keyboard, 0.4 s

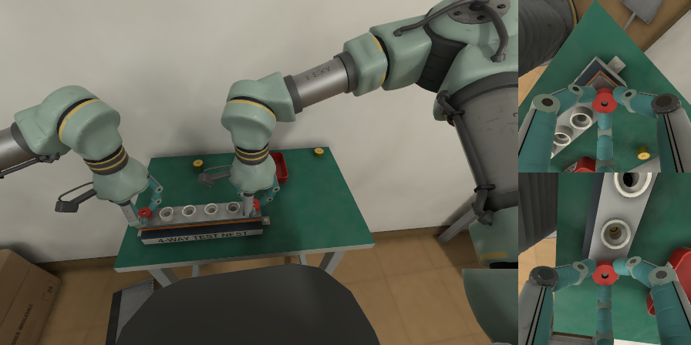R -12 420 305, 0 100 0, 19 0 98, 23, tips 0 -19 146, 17 9 146, -17 10 146. L -255 420 281, 0 100 0, -98 0 20, 23, tips 0 19 146, 17 -10 146, -17 -9 146. Base. Camera 502, 0 72 69, 100 0 0

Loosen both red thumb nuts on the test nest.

R> s1 q41 x15 thumb 0 2 -1 index -3 -2 -2 middle 2 -1 -2 L> q41 x15
